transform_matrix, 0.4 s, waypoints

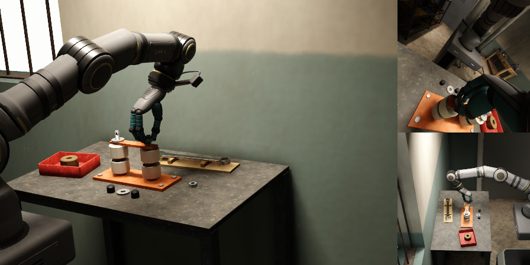R 504 -44 909, 0 1 -100, -91 40 0, 11, tips 12 28 104, 20 51 105, 6 50 105. Base. Camera -609 -860 1319, 82 50 -28, 51 -86 -6
matrix: -0.404 -0.915 0.005 0.504 -0.915 0.404 0.008 -0.044 -0.009 -0.001 -1.000 0.909; gripper: 0.011; thumb: 0.012 0.028 0.104; index: 0.020 0.051 0.105; middle: 0.006 0.050 0.105
base: 0.000 0.000 0.000

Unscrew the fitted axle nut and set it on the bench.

matrix: -0.404 -0.915 0.008 0.504 -0.915 0.404 -0.002 -0.044 -0.002 -0.008 -1.000 0.907; gripper: 0.008; thumb: 0.012 0.027 0.104; index: 0.020 0.052 0.105; middle: 0.006 0.051 0.105
